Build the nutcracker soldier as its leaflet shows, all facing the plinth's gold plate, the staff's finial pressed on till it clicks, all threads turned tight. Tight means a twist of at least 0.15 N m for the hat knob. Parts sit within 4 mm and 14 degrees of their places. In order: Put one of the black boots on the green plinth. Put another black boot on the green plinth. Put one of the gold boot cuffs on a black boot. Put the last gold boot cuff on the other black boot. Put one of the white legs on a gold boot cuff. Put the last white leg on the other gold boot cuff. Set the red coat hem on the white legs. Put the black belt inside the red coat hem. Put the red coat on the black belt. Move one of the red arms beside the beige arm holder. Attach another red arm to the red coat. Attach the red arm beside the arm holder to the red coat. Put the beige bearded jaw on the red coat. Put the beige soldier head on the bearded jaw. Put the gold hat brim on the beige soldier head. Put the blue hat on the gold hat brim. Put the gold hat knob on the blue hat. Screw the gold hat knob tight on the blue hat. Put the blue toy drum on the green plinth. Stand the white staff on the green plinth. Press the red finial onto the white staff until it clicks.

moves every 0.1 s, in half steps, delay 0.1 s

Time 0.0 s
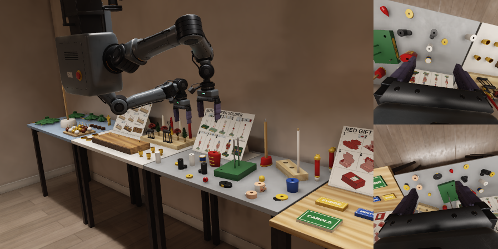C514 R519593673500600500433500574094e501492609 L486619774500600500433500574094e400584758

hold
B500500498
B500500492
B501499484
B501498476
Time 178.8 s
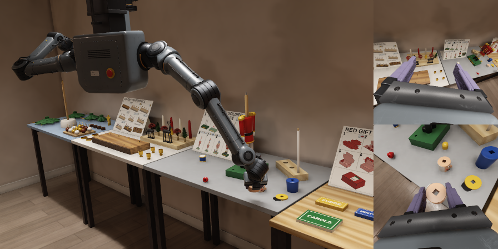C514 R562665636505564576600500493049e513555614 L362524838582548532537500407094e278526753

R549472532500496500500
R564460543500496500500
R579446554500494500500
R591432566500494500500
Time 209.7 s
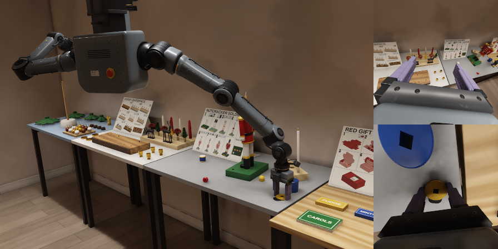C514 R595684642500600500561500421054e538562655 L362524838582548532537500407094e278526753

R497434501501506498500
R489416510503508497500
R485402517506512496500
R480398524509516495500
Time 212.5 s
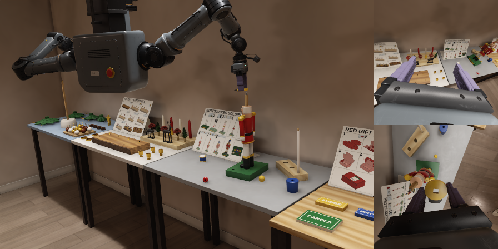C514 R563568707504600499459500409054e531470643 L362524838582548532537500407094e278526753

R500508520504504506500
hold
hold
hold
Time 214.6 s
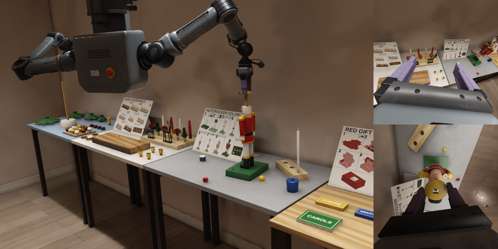C514 R571575725500600500454500411054e540474663 L362524838582548532537500407094e278526753

R500510500
hold
hold
hold
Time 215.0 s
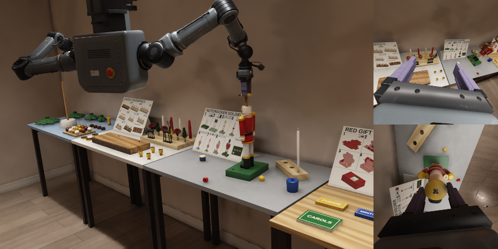C514 R571578725500600500454500411054e541475664 L362524838582548532537500407094e278526753

R500512500
R500528500
R500544500
R500552500
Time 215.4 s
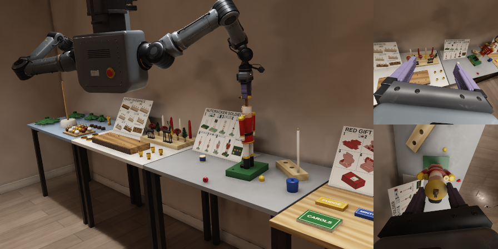C514 R571581725500600500454500411054e542476664 L362524838582548532537500407094e278526753

R500544500
R500530500
R500518500
R500512500
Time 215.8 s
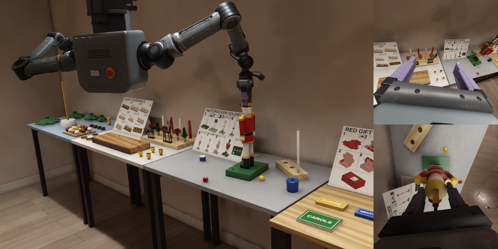C514 R571590725500600500454500411054e544480667 L362524838582548532537500407094e278526753

hold
hold
hold
R500500500500500500516
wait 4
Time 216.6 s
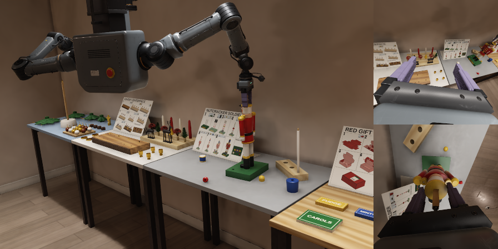C514 R571591725500600500454500411054e545481667 L362524838582548532537500407094e278526753

hold
R500490500
R500474500
R500450500
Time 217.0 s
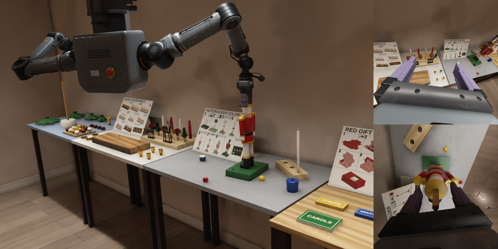C514 R571591725500600500454500411070e545481667 L362524838582548532537500407094e278526753

R500426500500498500500
R500416496500494496500
R504420486500488491500
R506436477501482489500
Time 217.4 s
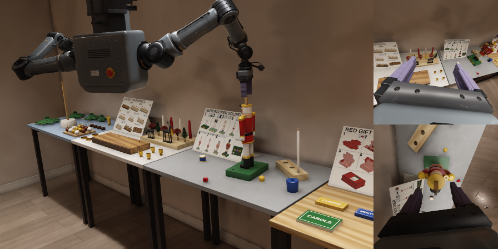C514 R571576725502600501456502410070e541474663 L362524838582548532537500407094e278526753

R512458470500480487500
R518480462500478487500
R523494451498476486500e480494458
R529512441498474486510e482502454
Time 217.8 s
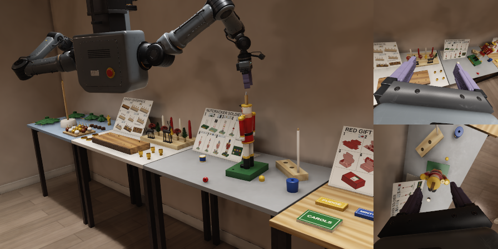C514 R574566718512599502470506405070e536470654 L362524838582548532537500407094e278526753

R536532433499470484500e485512447
R538548427499468484511
R540560428499468484500
R541570431498470486500
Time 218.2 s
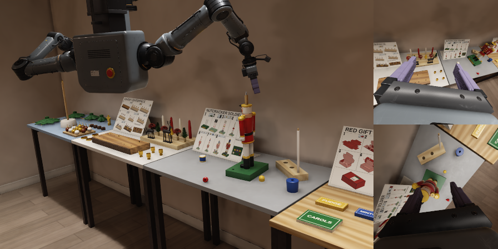C514 R582572703522597505493507400070e532472642 L362524838582548532537500407094e278526753

R539574434498472486500
R537578438500474487500
R534582441499476488500
R534584445501476489500
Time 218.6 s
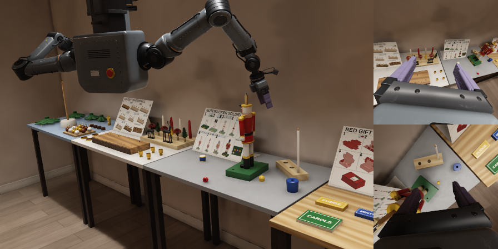C514 R590589689530595510516505401081e532477635 L362524838582548532537500407094e278526753

R534586450501476489500
R532588451501478489500
R531590453502478490500
R531592457502478490500
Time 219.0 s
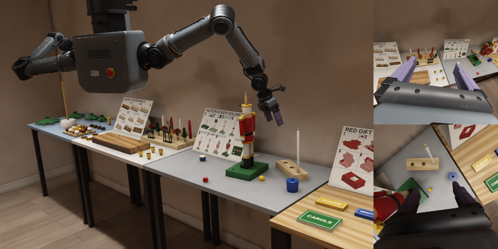C514 R598608677535592516534503406081e536486634 L362524838582548532537500407094e278526753

R530594459502478490500
R528596464502480492500
R525596465502480492500
R524598467503480493500
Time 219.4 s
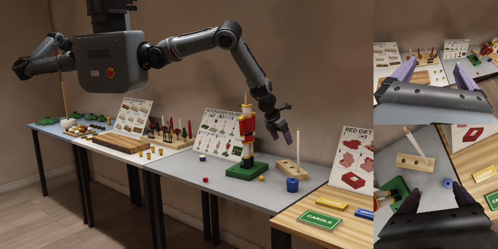C514 R604628668538590523549501413081e541502634 L362524838582548532537500407094e278526753

R525600470503482495500
R522596475503482495500
R519590478503484495500
R515574483502488496500
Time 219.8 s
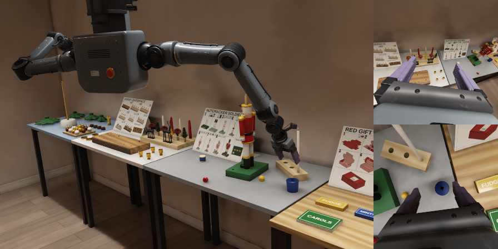C514 R610650662537588530562501422081e543524636 L362524838582548532537500407094e278526753

R510550489501492498500
R507524494
R504508495
R501502498
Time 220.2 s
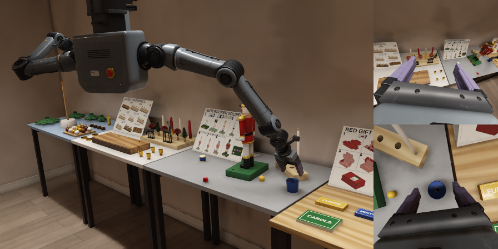C514 R612662660536587534568500426081e541539638 L362524838582548532537500407094e278526753

hold
hold
hold
hold
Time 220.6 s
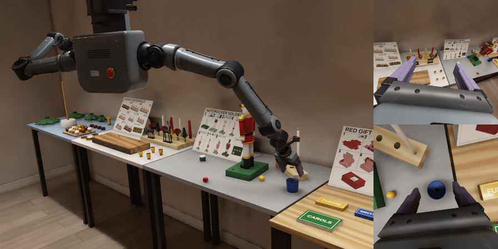C514 R612662659537587533567500426081e541539638 L362524838582548532537500407094e278526753

hold
R502516501500502500500
R505536503501504498500
R504554506501506498500
R506562505500508500500
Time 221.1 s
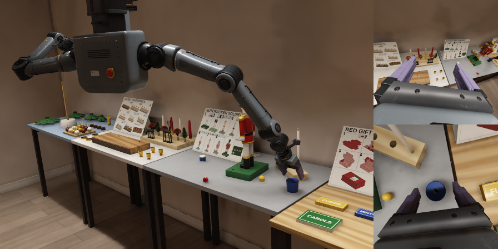C514 R613667660538586533566500425081e540544639 L362524838582548532537500407094e278526753

R506552505
R503534503
R503514499
R503504499
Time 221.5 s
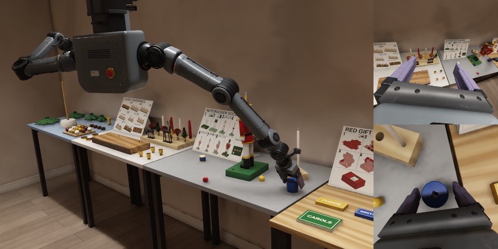C514 R613677661538587532564500423081e536558645 L362524838582548532537500407094e278526753

hold
R499500502500500500460
R497500501500500500460
R500500500500500500460
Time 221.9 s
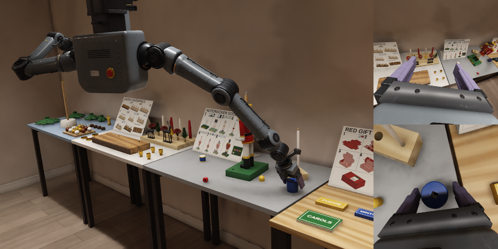C514 R614677661539587532563500423081e536559646 L362524838582548532537500407094e278526753

hold
R500500500
R500500500500500500460
R500500500500500500490
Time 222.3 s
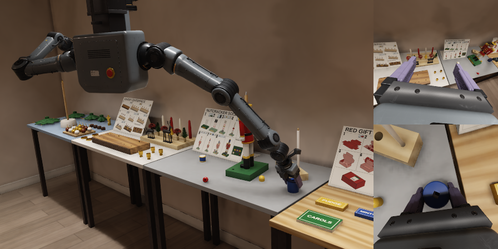C514 R614677661539587532563500423058e536559646 L362524838582548532537500407094e278526753

R500500500500500500490
R501502498498500499490
R501502498
hold
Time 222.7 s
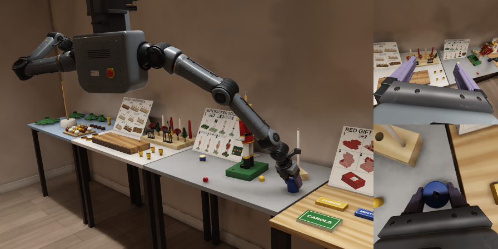C514 R614677661538587532564500423057e536559646 L362524838582548532537500407094e278526753

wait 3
R498486499
R498464499
R498436504497496503500
R493416510493490510500
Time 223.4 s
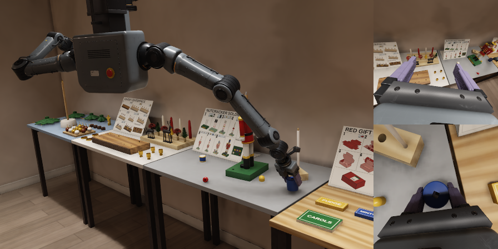C514 R613675661539587531563499423057e538553643 L362524838582548532537500407094e278526753

R486404516491488514500
R477402520488486516500
R474402523488488516500
R476402524488490516500
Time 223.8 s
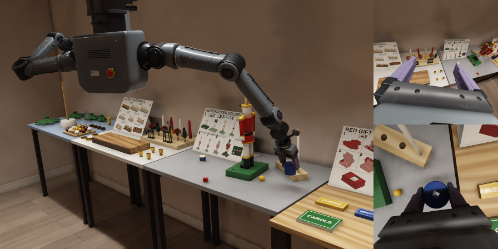C514 R610654664529592528570499428057e543529637 L362524838582548532537500407094e278526753

R476402524489490515500
R473402525490490513500
R473402525490490511500
R472402527491490509500
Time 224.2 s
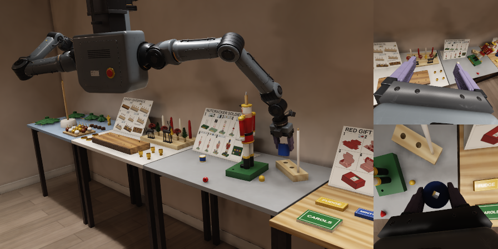C514 R604632669518596521575500433057e542510634 L362524838582548532537500407094e278526753

R471404529494490508500
R471404530497488507500
R470404532497488505500
R467406533498488504500e474446490
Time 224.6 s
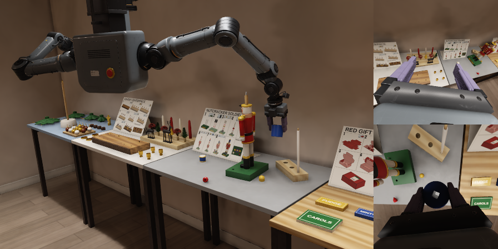C514 R598611675512598517580501440057e538495633 L362524838582548532537500407094e278526753

R465408537502488501500
R465410539504486500500
R460412543508484497500
R458414549511484496500
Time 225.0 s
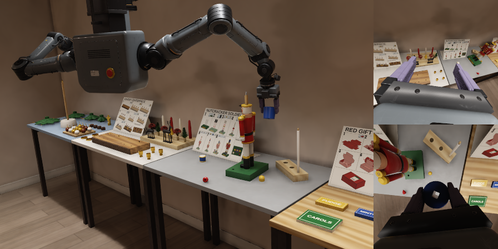C514 R590591683510598519585502448057e532483630 L362524838582548532537500407094e278526753

R456418552515484496500
R454424560519480493500
R453432569519478491500
R451444577522476490500
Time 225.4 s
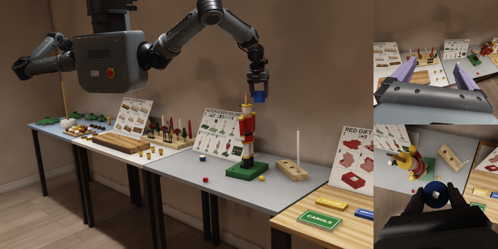C514 R580573694511595530592502460057e522474625 L362524838582548532537500407094e278526753

R458458577522476490500
R462474573517478492500
R472486555511484496500
R486494535508490497500
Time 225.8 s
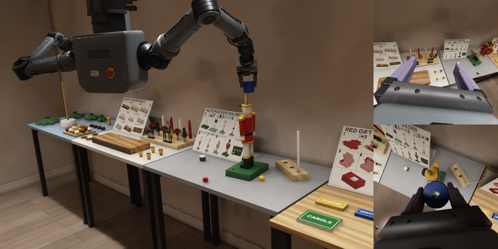C514 R570563710511588546597500477057e519475622 L362524838582548532537500407094e278526753

R495498515
hold
hold
hold
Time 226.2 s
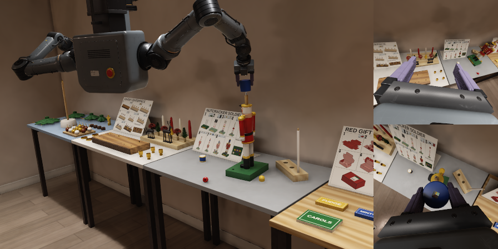C514 R568562715510587549598500481057e520476622 L362524838582548532537500407094e278526753

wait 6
R504500515500498500500
R507502532500496500500
R509502546500494500500
R511504552500494500500
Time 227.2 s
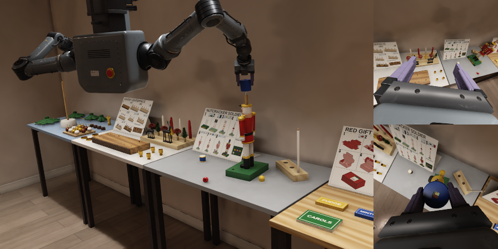C514 R569563718509587549598500482057e523477624 L362524838582548532537500407094e278526753

R509508542500496500500
R505510527
R504514511501498498500
R503518503
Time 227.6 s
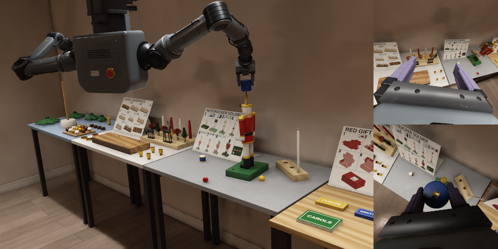C514 R571564727507587549599500486057e530482629 L362524838582548532537500407094e278526753

R500520500
R498520499
R500518500
R500514500
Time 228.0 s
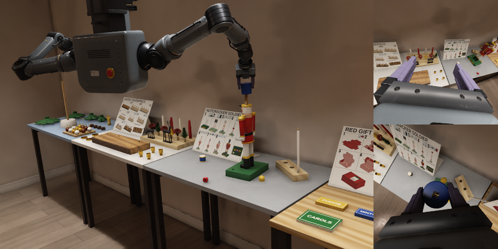C514 R571569728507586550599499486057e532484630 L362524838582548532537500407094e278526753

R500508500
hold
hold
hold
